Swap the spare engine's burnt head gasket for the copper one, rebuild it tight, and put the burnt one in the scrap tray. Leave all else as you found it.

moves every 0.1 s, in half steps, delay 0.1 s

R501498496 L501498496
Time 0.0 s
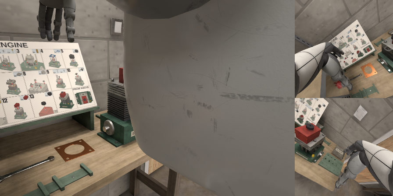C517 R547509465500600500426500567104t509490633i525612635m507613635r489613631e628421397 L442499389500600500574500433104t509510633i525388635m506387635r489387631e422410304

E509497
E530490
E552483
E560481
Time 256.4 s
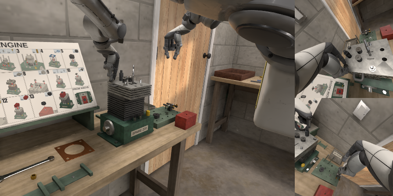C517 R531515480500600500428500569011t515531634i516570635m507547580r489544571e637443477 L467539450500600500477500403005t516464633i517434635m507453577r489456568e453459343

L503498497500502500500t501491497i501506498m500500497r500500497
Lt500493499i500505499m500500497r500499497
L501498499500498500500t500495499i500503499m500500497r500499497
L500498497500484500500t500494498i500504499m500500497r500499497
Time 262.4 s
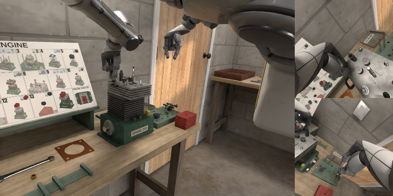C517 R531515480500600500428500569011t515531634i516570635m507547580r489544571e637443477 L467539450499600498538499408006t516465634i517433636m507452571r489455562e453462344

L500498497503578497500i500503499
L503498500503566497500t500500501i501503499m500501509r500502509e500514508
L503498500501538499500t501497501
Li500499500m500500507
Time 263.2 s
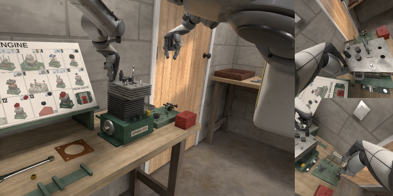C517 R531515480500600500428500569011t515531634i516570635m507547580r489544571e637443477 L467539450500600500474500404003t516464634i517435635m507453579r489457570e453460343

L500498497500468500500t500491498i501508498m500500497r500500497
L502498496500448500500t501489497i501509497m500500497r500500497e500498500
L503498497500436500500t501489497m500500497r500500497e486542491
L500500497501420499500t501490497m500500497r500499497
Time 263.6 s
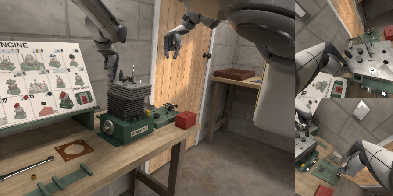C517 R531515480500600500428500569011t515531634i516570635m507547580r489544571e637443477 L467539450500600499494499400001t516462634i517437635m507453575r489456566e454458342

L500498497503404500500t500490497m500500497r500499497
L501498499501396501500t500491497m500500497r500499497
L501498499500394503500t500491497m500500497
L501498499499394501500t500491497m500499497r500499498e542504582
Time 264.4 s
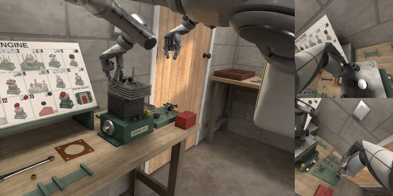C517 R531515480500600500428500569011t515531634i516570635m507547580r489544571e637443477 L467539450501600501598499479001t517462634i517437634m507452568r489453560e462467361

L503498497497478500500t500501500i500499500
L500498494499534501500
L500498494499578501500t500501500e460492447
L500500494500600500500t500502500i500500499
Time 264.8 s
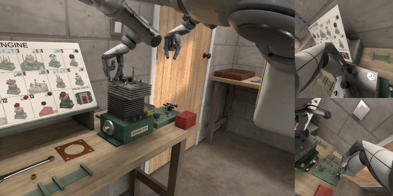C517 R531515480500600500428500569011t515531634i516570635m507547580r489544571e637443477 L467539451500600500600500498003t516463634i517435635m507452568r489454561e466465366

L502498496500606500500e450498421
L500500494501606499500
L500500494500606497500e461504427
L499498496500606497500t500501500i500500501m500500502r500501502
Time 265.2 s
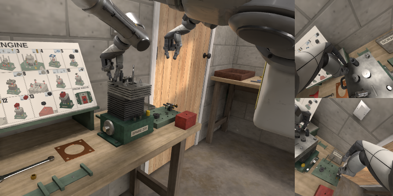C517 R531515480500600500428500569011t515531634i516570635m507547580r489544571e637443477 L467539450499600499573500431005t516465634i517435634m507452568r489454560e456464351

L499498496501606499500i500500501m500501503r500501503e484486457
L499498496503596497500m500502503r500501503e500468483
L499498496503580497500i500499500m500502503r500501503
L499498499503568497500i499498500m499500510r500501508e501506507
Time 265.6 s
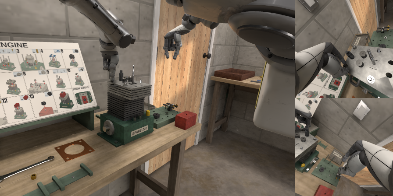C517 R531515480500600500428500569011t515531634i516570635m507547580r489544571e637443477 L467539450499600499507499400006t516466634i517434635m507453571r489455563e453460342

L501496499501544499500t500497501
L503496497500514497500i500498501
L502498496499502499500t501495500
L500498497500504500500t500497498i500503499m500500499
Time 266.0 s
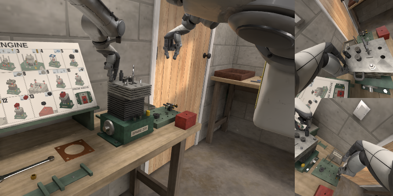C517 R531515480500600500428500569011t515531634i516570635m507547580r489544571e637443477 L467539450500600500475500403006t516465635i516432635m507453580r489457571e453460342

L501498499500502500500t501493497i501508497m500500497r500500498
L501498499500494500500t501490497i501511497m500500496r500500497
L501498499500470500500t501490497m500500496r500500497
L503498497500446500500t500492498i500504499m500500497r500500497e499500496
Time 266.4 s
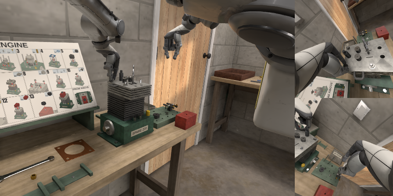C517 R531515480500600500428500569011t515531634i516570635m507547580r489544571e637443477 L467539450500600500475500403002t516462634i517437634m507453577r489456569e453461342

L503498497501436501500t500493498i500502499m500500497r500500497e486540488
L501498499503454500500t501491498i501504499m500500497r500500497e486550494
L500498500503480500500t501490497i501505498m500500497r500499497
L501498499t501490497i501506498m500500497r500499497
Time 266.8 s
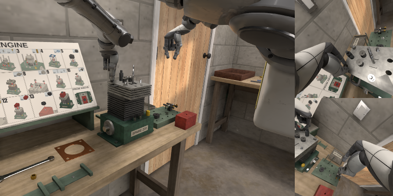C517 R531515480500600500428500569011t515531634i516570635m507547580r489544571e637443477 L467539450500600500512500401002t516462634i517437634m507453573r489456565e451464341

Lt501490496m500500497r500499497
L501498499500496500500t501490496m500500497
L501498499500466500500t501490497m500499498r500499498
L501498499499426499500t501490497m500499498
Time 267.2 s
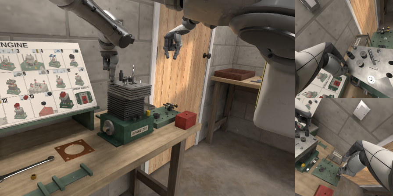C517 R531515480500600500428500569011t515531634i516570635m507547580r489544571e637443477 L467539450500600500515500401001t516462634i517437634m507453569r489455562e451465340

L501498499500402500500t501490497r500498499
L501498499499394501500t501490497e531504567
L501498499499394501500t501490497
L503498500499394501500e550502588
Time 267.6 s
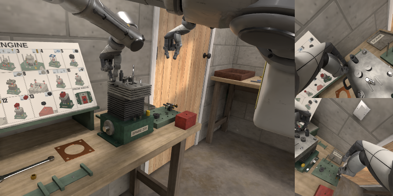C517 R531515480500600500428500569011t515531634i516570635m507547580r489544571e637443477 L467539450501600501571499429002t517462634i517437634m507452568r489453560e454468349

L501498499497394503500
L501498499497398503500t501492498i501505499e561512588
L503498497497432503500t500496499i500502499
L503498497496480501500t500500499i500499500
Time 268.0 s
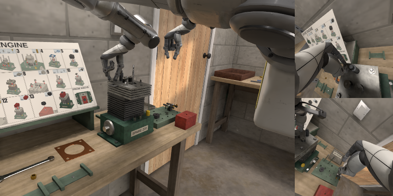C517 R531515480500600500428500569011t515531634i516570635m507547580r489544571e637443477 L467539450501600501600499497002t516462634i517437634m507452568r489453560e464469365

L499498496497534500500t500501500
L499498496500576500500t500501500e460492447
L500498494500600500500
L502500493500606500500e450500421
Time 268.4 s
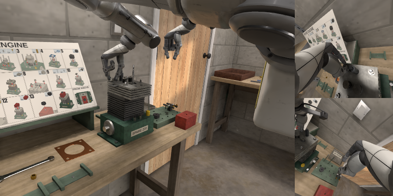C517 R531515480500600500428500569011t515531634i516570635m507547580r489544571e637443477 L467539451500600500598500482004t516463634i517435634m507452568r489453560e463468363

L500500494501606499500
L500498494501606499500e461502424
L499498496501606499500
L499498496501606499500
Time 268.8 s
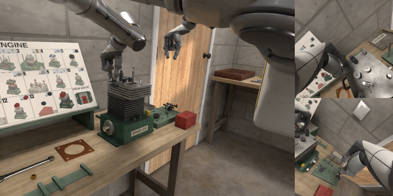C517 R531515480500600500428500569011t515531634i516570635m507547580r489544571e637443477 L467539450499600499558500419004t516464634i517435634m507452568r489453560e453467347

L499500496502596496500e498472480
L497498497502582496500
L497496497501570499500t500501501i499497501m500501512r500504511
L501496499503544500500t500497500i500501500r500504510
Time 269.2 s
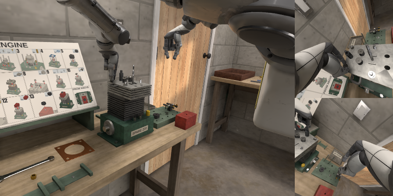C517 R531515480500600500428500569011t515531634i516570635m507547580r489544571e637443477 L467539450500600499493499400004t516464634i517435634m507452568r489453560e452462341

L503500497501514499500t501492498i501506498m500500506r500501505e501506507
L502500496500502497500t501489496i501509497m500500497r500500497
L503500497501504499500t501490497r500500497
L501500499500500500500t501490497i501507498m500500497r500500497
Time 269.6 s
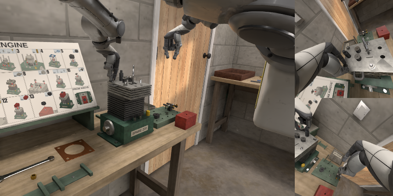C517 R531515480500600500428500569011t515531634i516570635m507547580r489544571e637443477 L467539450500600500475500403002t516463634i517436634m507453576r489456568e452462342

L501498499500496500500t501490497m500500497r500499497
L501498499500498500500t501490497m500500497
Lt501490497m500500497r500499497
L500500497500480500500t501490497m500500497r500499497
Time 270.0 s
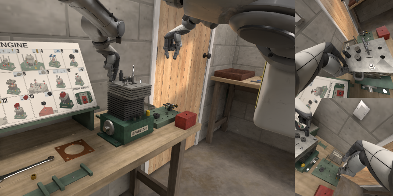C517 R531515480500600500428500569011t515531634i516570635m507547580r489544571e637443477 L467539450500600500475500403002t516463634i518437634m507453572r489456564e452463342

L500500497500450500500t501490497m500500497e504488504
L503500497500432500500t500491497m500499498r500499498
L503500497500418500500t500491498r500499499
L501500499500404500500t501491498m500499499
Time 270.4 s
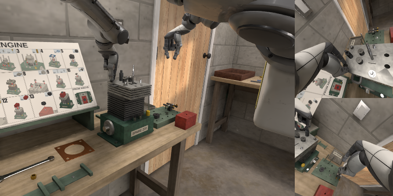C517 R531515480500600500428500569011t515531634i516570635m507547580r489544571e637443477 L467539450500600499511499401002t517462633i518436634m507452568r489454560e452462342

L501500499501398501500t500491498i501507498
L501500499501402501500t500491497i501508498
L501498499500424503500t500491497e528500556
L501496499500446503500t500491497
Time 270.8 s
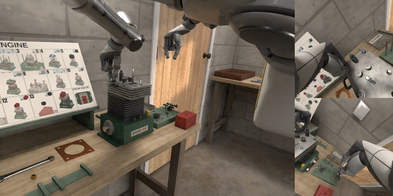C517 R531515480500600500428500569011t515531634i516570635m507547580r489544571e637443477 L467539450501600500567499426002t517462634i518436634m507451568r489454560e455465348

L501494499499458501500t500491497
L500494497499462501500t500491497
L500494497499462501500t500491497
L500496497499462501500t500491497
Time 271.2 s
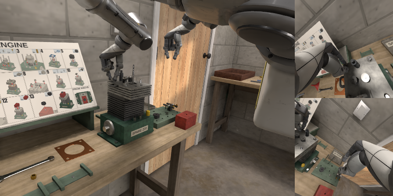C517 R531515480500600500428500569011t515531634i516570635m507547580r489544571e637443477 L467538450501600501589500453002t517462634i517436635m507451568r489454560e459464356

L501496499499462501500t500491498i501509497e526500539
L500496497499462501500t500491498
L500494497500462500500t500491498
L502496496500462500500t500490497i502510497
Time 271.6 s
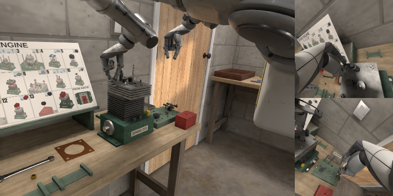C517 R531515480500600500428500569011t515531634i516570635m507547580r489544571e637443477 L467538450500600500599500483001t517461634i517436635m507451568r489454560e464464364

L502496496499462501500t500491497
L500496497499464501500t500491497
L501496499500478500500t500491497
L500496497500492500500t500491497
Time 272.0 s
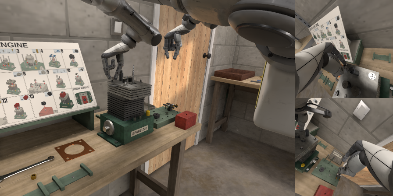C517 R531515480500600500428500569011t515531634i516570635m507547580r489544571e637443477 L467537450500600500600500507001t517461634i518436635m507451568r489454560e468465368

Lt499494498i500507498
Lt499497499i500504499m500500501r500500501
Lt499497499m500501503r500501502
Lt499497499r500501503
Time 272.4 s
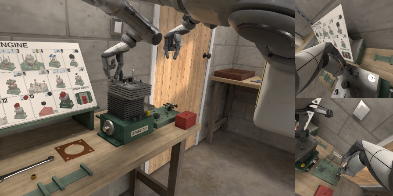C517 R531515480500600500428500569011t515531634i516570635m507547580r489544571e637443477 L467537450500600500599500511002t517462634i517436635m507452568r489454560e468465369

Lt499497499m500500503
Lt499496499
L500496497t499496499r500500501
L500490497t499496499
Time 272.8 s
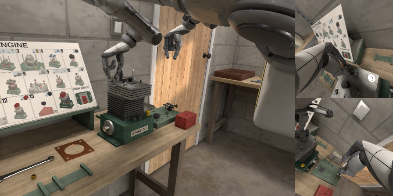C517 R531515480500600500428500569011t515531634i516570635m507547580r489544571e637443477 L467537450500600500599500511002t516462634i517436635m507452571r489455563e468465369

L500484497t499496499
L500480497t499496499e506488503
L502478496t499496499
L502484496t499496499
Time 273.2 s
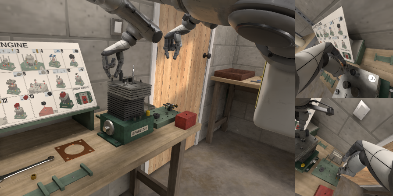C517 R531515480500600500428500569011t515531634i516570635m507547580r489544571e637443477 L467535450500600500599500511002t516462634i517436635m507452572r489455564e468463369

L500492497t499496499
Lt499496499
Lt499496499
Rt500502500i500498500 L497496494t499496499
